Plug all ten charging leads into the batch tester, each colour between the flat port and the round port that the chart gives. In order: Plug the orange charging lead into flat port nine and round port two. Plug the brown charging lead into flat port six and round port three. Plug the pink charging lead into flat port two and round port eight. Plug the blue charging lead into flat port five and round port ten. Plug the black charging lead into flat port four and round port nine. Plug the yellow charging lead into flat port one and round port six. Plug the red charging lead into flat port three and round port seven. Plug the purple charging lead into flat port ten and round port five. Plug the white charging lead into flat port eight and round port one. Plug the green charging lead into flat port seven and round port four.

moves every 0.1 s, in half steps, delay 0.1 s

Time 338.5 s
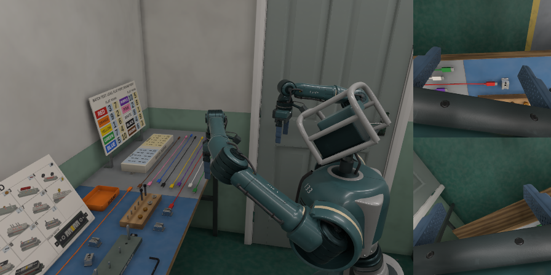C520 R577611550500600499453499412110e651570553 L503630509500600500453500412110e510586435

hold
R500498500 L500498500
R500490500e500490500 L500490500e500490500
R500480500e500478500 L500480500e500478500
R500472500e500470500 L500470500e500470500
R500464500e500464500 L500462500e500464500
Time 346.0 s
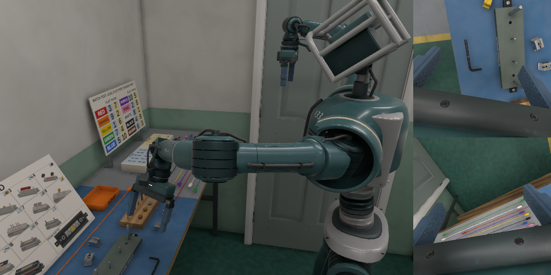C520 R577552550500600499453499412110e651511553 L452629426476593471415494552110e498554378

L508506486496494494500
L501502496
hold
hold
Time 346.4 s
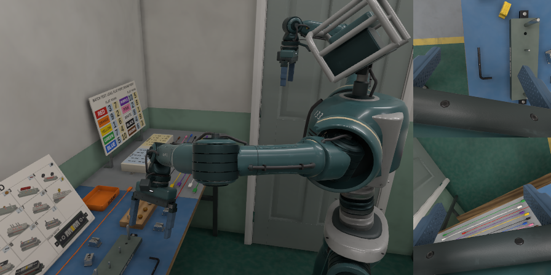C520 R577552550500600499453499412110e651511553 L454631421483593467412500547110e498555377

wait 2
R497502497497502501500
R494506493492504503500
R491510490489506506500e509504499
R490510487486510509500e512504496
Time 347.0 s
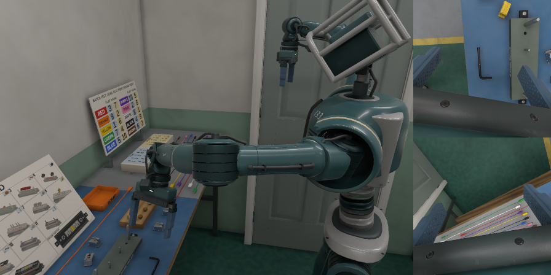C520 R576552549498600495451495413110e651511554 L454631421483593467412500547110e498555378

R486510482480514512500e513506501
R483510478475516514500e514510503
R477510476473520515500e516512502
R473508475468524517500e518512503
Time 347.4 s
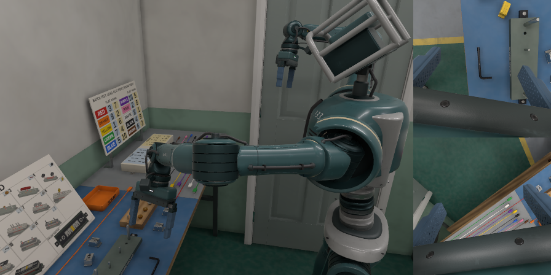C520 R572555544486596478442474423110e654513554 L454631421483593467412500547110e498556378

R469504475462528520500e520514503
R464500476458534520500e519516505
R461494479454538519500e521520506
R456486485450542519500e522520504
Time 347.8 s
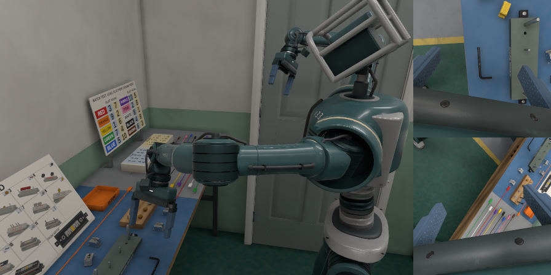C520 R565555539468585458432448448110e657516555 L454631421483593467412500547110e498555378

R453480493445546520500e524522505
R451474505440552517500e523526507
R452472520434556515500e523528507
R453474540430560514500e525530508
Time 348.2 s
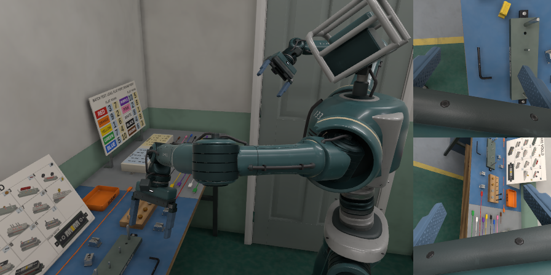C520 R555551538439556444431428503110e662520556 L454631421483593467412500547110e498555378

R457478556425564510500e525530508
R462488575421568506500e523532507
R471504592416570502500e521534508
R481528604412572496500e521536508
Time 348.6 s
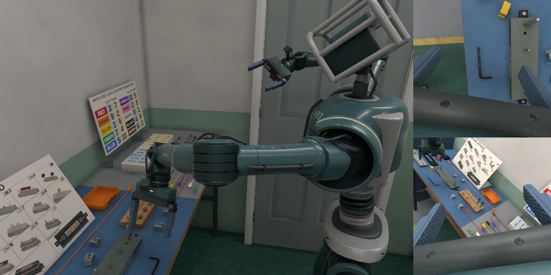C520 R546547552412522459454449572110e667527558 L454631421483593467412500547110e498555378

R494554611409572491500e518536509
R508584608407572485500e518538509
R523616597405572478500
R539642582404572471500
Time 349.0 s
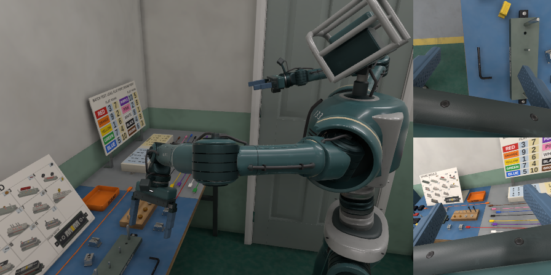C520 R545562575402518500502516599110e671535560 L454631421483593467412500547110e498555378

R554662560403570467500e508540512
R562674535405568463500e508554518
R556674511406562460500e493564529
R526656493415552465500e472578545
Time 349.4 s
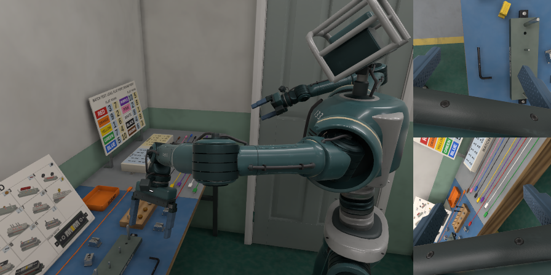C520 R556598586418553523557566549110e673545563 L454631421483593467412500547110e498555378

R488620482430538475500e451584554
R460592476445528481500e436580555 L500500500
R448578467456520481500
R446570458461516479500
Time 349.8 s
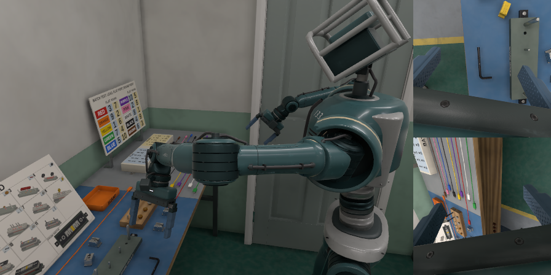C520 R552624582436577509577564496110e663562573 L454631421483593467412500547110e498555378

R446560451467514474500e410552538
R450552446472512472500e402534531
R452542447479510471500e401524524
R456536447486508471500e399516517
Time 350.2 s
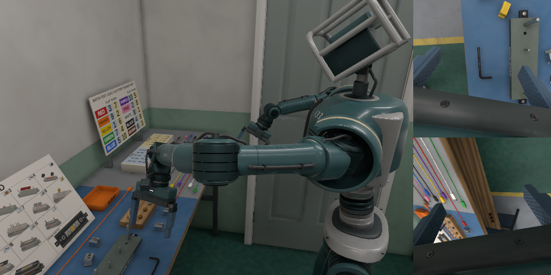C520 R540638569457590494587541473110e638575583 L454631421483593467412500547110e498555377

R462528449490508470500e398506510
R467518453497508469500e404504504
R471512459501506468500e406496498
R475506465505506470500e410486493
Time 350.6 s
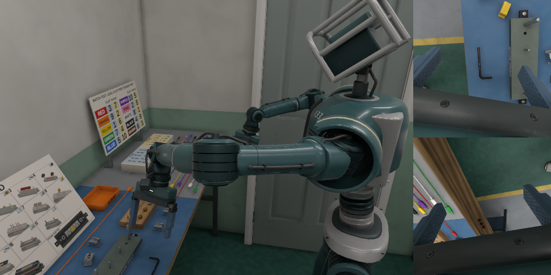C520 R533642559476597493592521468110e621576584 L454631421483593467412500547110e498555377

R479498472510508474500e413476488
R481494478514508475500e418472483
R485490483517506479500e428474481
R486486486518506481500e435474479
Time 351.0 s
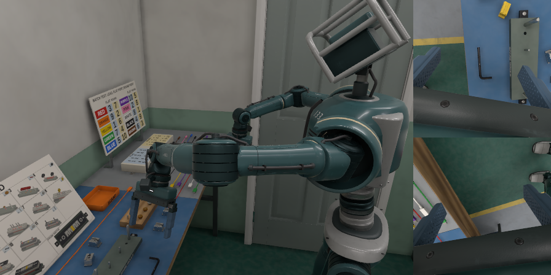C520 R529642553496600502593505463110e602572581 L454631421483593467412500547110e498555377

R488484491518508481500e440474477
R489480496519508484500e445472475
R489478496520506488500e452470475
R491480496519506490500e458476475
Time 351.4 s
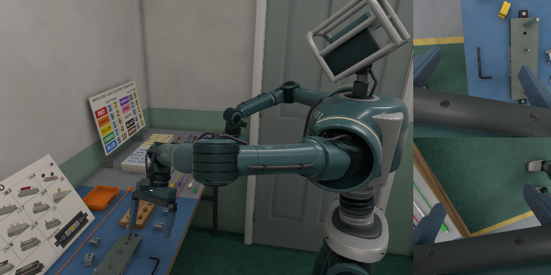C520 R526638552509598517591499458110e589566576 L454631421483593467412500547110e498555377

R492480499516506491500e467480479 Le500498500
R493480502514506492500e474484484
R495484502513504494500e478484485
R497490501510504495500e484488487
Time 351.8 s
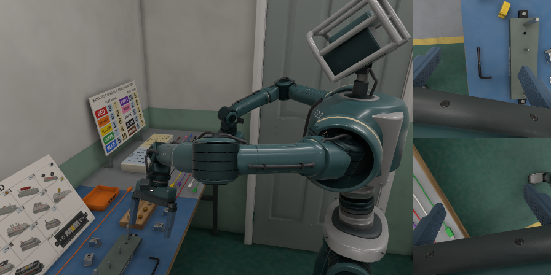C520 R524633551516595528589499454110e581561571 L454631421483593467412500547110e498555378

R496490499507502498500e485488488
R498492499504502500500e492490493
Re495496496
hold
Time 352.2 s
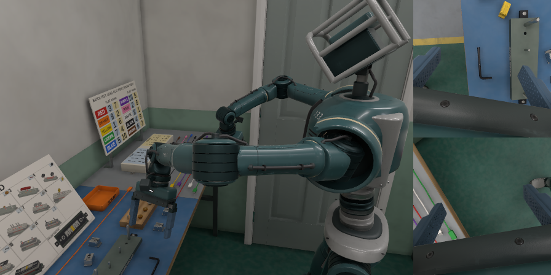C520 R524632551518593533588500453110e578558568 L454631421483593467412500547110e498555377

hold
B501500501
B507501503
B516503507
B527505511
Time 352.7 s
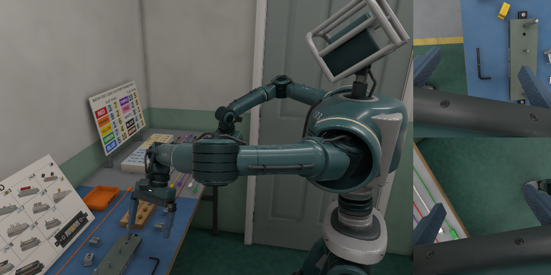C520 R522631551517593533588500453110e576558569 L453630421482593467412500547110e498555377

B536506516
B544508520
B551509523
B557510525
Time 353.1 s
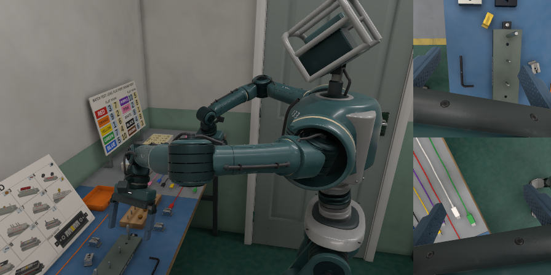C520 R500632552515593534591500458110e557558572 L438631418484593466409500542110e487555377

B562511527
B564512528
B565512529
B564512529
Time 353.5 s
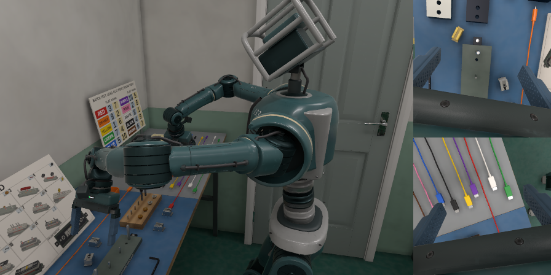C520 R465632551513593535594500466110e521558575 L414631412487593465406500534110e467555375

B562512528
B558511526
B553510523
B547508521
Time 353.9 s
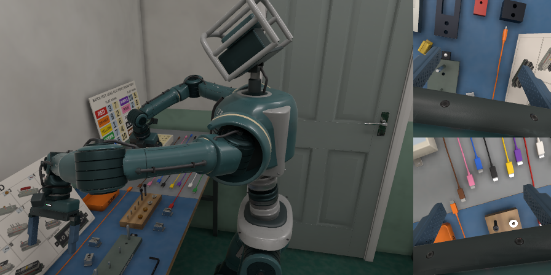C520 R430632546510593536596500474110e483558575 L392631404491593464403500526110e447555372

B539507518
B530505514
B521504509
B511502504
